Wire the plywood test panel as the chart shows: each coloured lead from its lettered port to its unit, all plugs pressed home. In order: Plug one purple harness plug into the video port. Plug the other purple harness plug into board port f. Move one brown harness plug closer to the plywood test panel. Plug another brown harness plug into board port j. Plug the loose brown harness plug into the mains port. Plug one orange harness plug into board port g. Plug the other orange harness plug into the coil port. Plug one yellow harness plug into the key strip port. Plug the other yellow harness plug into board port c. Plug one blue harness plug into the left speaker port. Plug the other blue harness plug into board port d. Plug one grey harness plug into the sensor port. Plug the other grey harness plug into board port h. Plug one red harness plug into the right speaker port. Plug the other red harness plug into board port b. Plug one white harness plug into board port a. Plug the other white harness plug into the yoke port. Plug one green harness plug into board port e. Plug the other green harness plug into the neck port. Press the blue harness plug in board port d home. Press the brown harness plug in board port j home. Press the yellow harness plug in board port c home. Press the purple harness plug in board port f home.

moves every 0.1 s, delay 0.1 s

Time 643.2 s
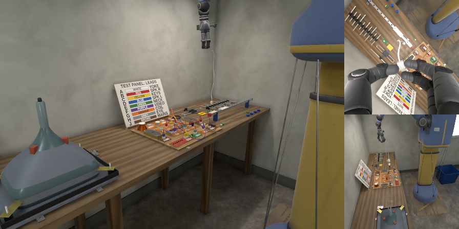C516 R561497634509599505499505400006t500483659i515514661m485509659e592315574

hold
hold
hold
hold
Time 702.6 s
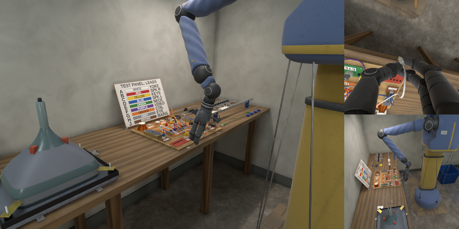C516 R535604504475597504458493410000t500491675i515513678m485501674e523439581

R478468539493482502500
R473474545493482503500
R470478549493483503500
R469479550493484503500t500520490i500474487e498446490
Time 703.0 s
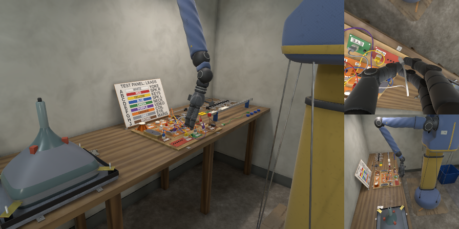C516 R526591521474596490481484403000t500491675i515513678m485501674e519410578

R467482549493484504500e500459492
R466487548494485505500e499473493
R465494547495486504500
R462499546495488504500
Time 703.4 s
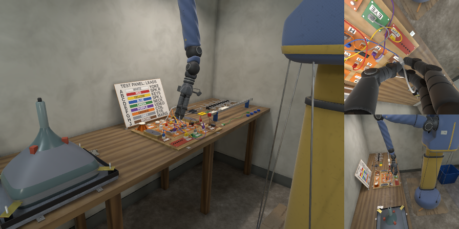C516 R512585540473593475504476403000t500491675i515513678m485501674e519397575

R460502545495489504500
R460504544496489505500i500473486
R460505544496489505500
R460505543496490505500t500523487i500477489
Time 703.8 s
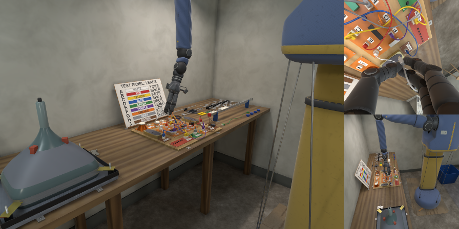C516 R495586559473590465522470407000t500491675i515513678m485501674e519400576

R461508541497492505500
R463511539498493504500
R466516536499495503500
R469520534
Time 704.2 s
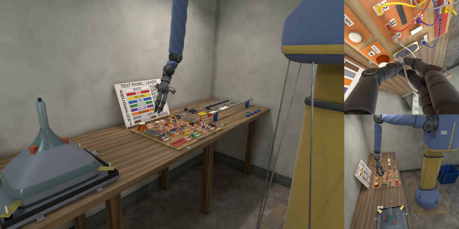C516 R478589576474586457535467412000t500491675i515513678m485501674e521411580

R473521529500500502500
R477519524
R484515517
R490510511
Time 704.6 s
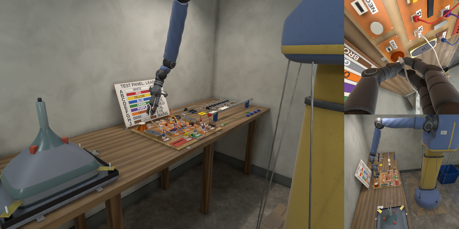C516 R468597588473586456536466413000t500491675i515513678m485501674e523425582

R495505505
hold
hold
hold
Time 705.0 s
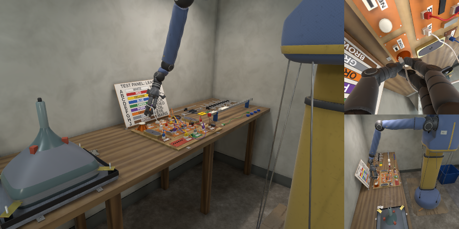C516 R465599590473586456536467413000t500491675i515513678m485501674e523427582

hold
hold
hold
hold
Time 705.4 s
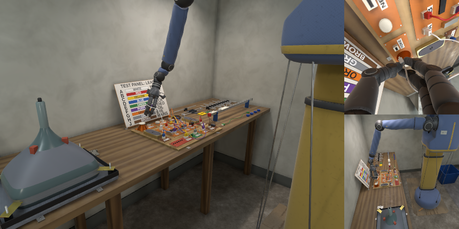C516 R465599590473586456536467413000t500491675i515513678m485501674e523427582

hold
hold
hold
hold
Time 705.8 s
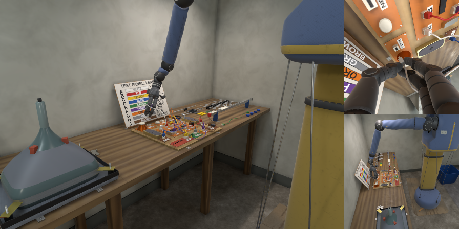C516 R465599590472586456536467413000t500491675i515513678m485501674e523427582

hold
hold
hold
hold
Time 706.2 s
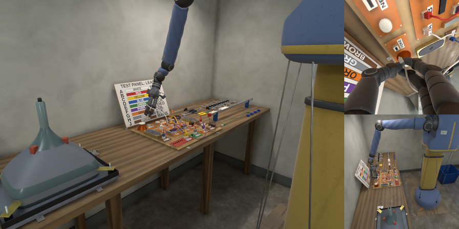C516 R465599590472586456536467413000t500491675i515513678m485501674e523427582

hold
hold
hold
hold
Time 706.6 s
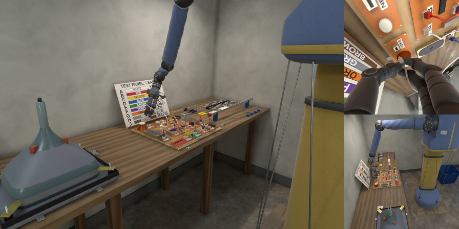C516 R465599590472586456536467413000t500491675i515513678m485501674e523427582

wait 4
R502504501499500499500
R503509502498500498500
R503515502496501497500
R503518502496502496500
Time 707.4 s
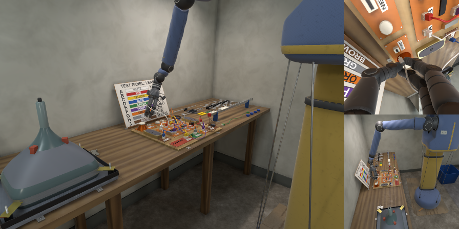C516 R466603591475585454535464414000t500491675i515513678m485501674e524432583

R503518501497501497500
R501515500
R500510499499500500500
R500506498
